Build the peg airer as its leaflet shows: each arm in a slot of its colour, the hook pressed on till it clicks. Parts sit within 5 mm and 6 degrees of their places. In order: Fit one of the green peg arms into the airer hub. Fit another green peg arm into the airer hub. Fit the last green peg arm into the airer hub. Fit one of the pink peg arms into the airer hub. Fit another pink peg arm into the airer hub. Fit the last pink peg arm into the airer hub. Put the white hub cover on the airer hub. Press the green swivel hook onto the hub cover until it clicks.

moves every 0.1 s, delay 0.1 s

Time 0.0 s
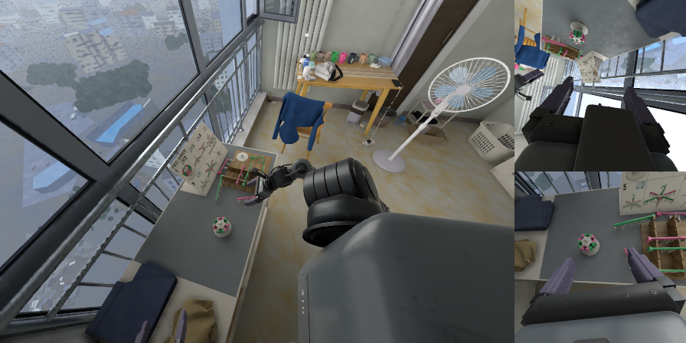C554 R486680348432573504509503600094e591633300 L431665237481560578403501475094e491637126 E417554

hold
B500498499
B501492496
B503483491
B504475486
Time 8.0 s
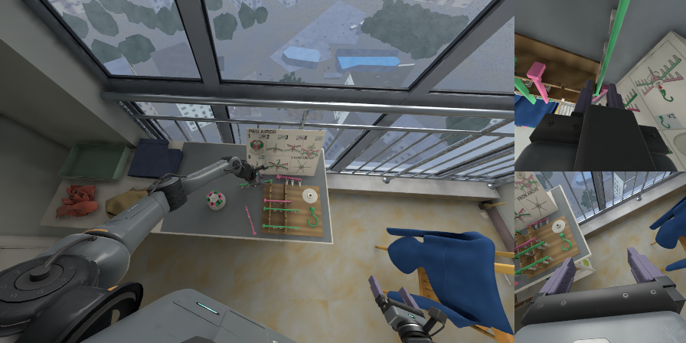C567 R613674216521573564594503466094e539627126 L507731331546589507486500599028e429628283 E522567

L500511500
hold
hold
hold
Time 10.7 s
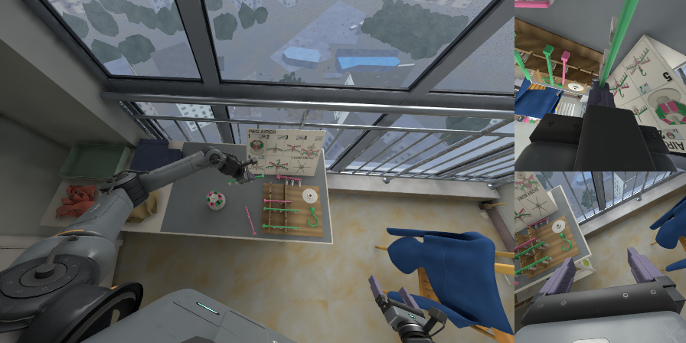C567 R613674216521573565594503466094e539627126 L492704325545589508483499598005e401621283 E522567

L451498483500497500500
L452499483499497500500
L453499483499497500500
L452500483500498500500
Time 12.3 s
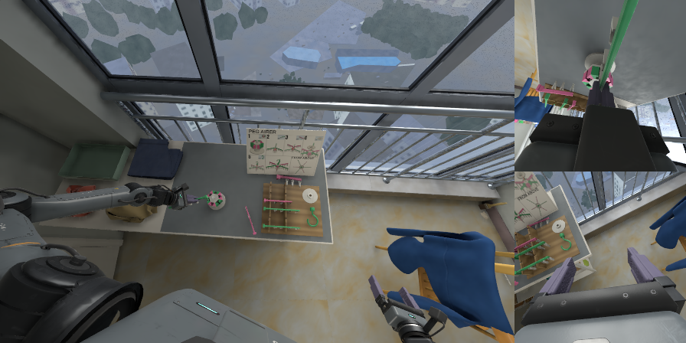C567 R613673216521573564594503466094e539627126 L421717300544589514469500595005e358591261 E522567

L500517501
L500510501
L500505500
L500501500
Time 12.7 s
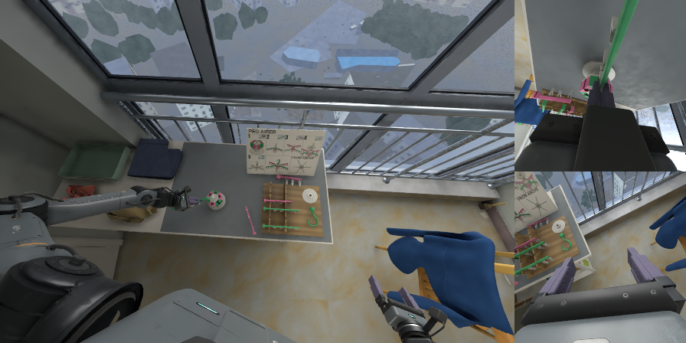C567 R613673216521573564594503466094e539627126 L420723300544589514469500595005e360598260 E522567

hold
hold
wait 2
L500501500
L499502500
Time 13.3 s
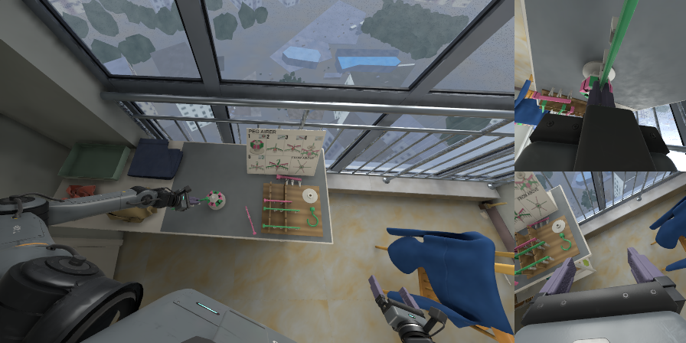C567 R613673216521573564594503466094e539627126 L420723300544589514469500595005e360598260 E522567

L499503499
L500503500
L500503500
L500503500
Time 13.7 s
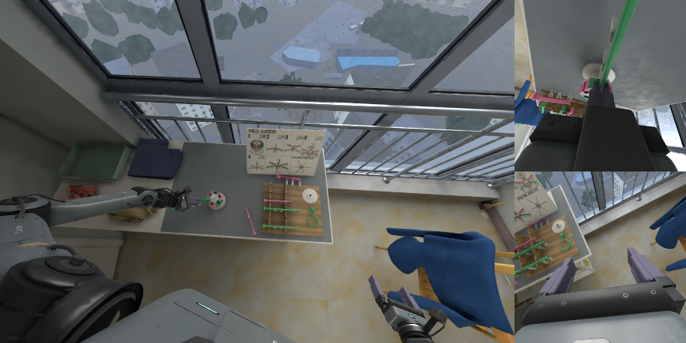C567 R613673216521573564594503466094e539627126 L420725300544589514468500595005e361599260 E522567

L500505500
L500508500
L500510500
L500512500
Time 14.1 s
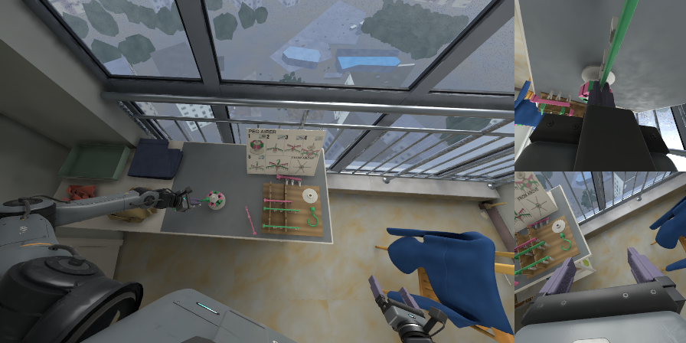C567 R613673216521573564594503466094e539627126 L420727300544589514469500595005e362601260 E522567

L500512500
L500510499
L500506500
L500502500
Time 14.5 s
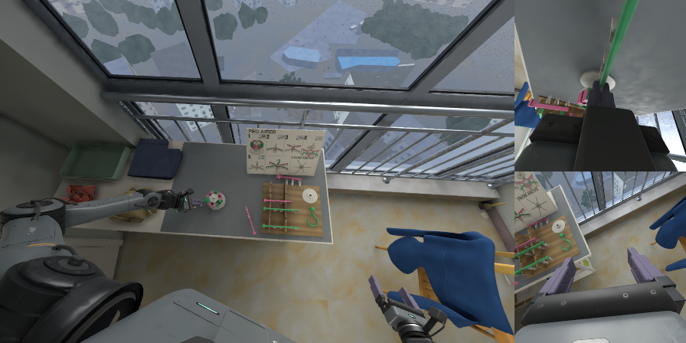C567 R613673216521573564594503466094e539627126 L420732300544589514468500595005e364605259 E522567

hold
hold
L500500500500500500523
hold
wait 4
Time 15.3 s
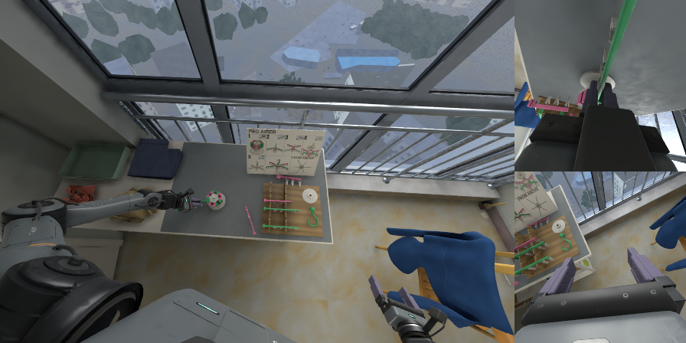C567 R613673216521573564594503466094e539627126 L420732300544589515469500595020e364606259 E522567

hold
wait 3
L500495500
L500486500
L500477500
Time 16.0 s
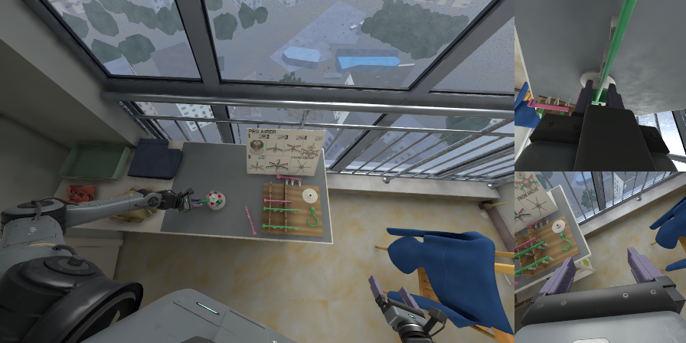C567 R613673216521573564594503466094e539627126 L421732300544589514469500595028e364605259 E522567

L501468500500499501500
L505467499499496501500
L509472498499492502500
L514480496499488503500
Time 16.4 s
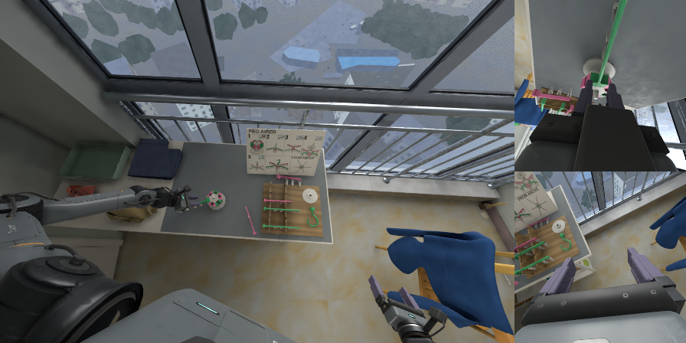C567 R613673216521573564594503466094e540627126 L421719300543589515466500594028e359595260 E522567

L518489494498485504500
L521494494497483505500
L522496495497482505500
L521496495497482504500
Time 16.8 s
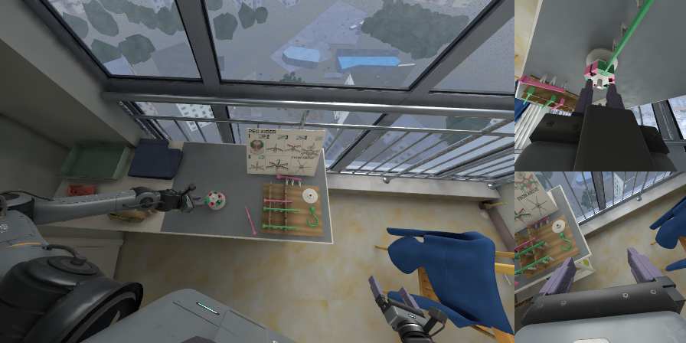C567 R613673216521573564594503466094e539627126 L429713297533592521446500584028e358593260 E522567

L520496493496482504500
L521497493495482504500
L522497494495483504500
L522497493496483504500
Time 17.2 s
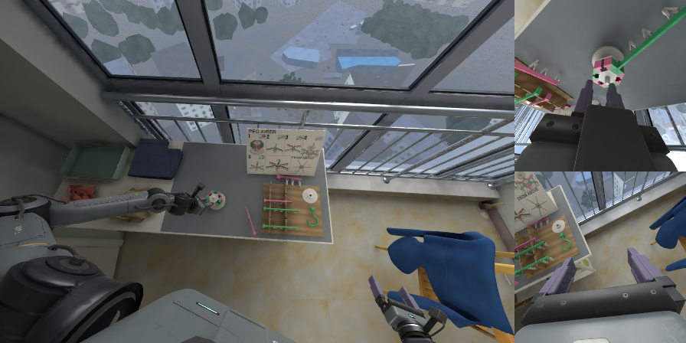C567 R613673216521573564594503465094e539627126 L438711295521595523425501566028e362601260 E522567

L521498493495482504500
L521498493495482503500
L521498493495482503500
L522499492494482502500
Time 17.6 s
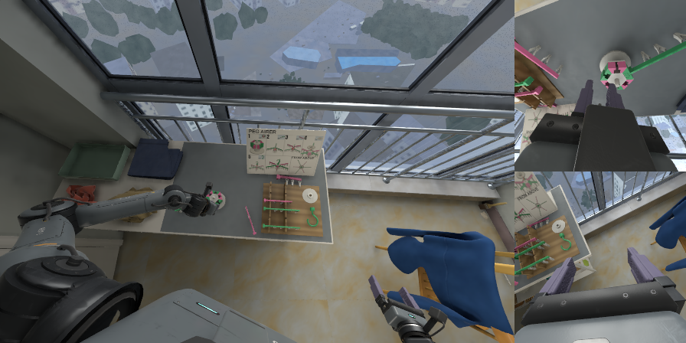C567 R613673216521573564594503465094e539627126 L447710292510597520410500543028e370612260 E522567

L522499492494482502500e530532495
L522499492494483502500
L522500491494482501500
L522500492494482501500e534522503
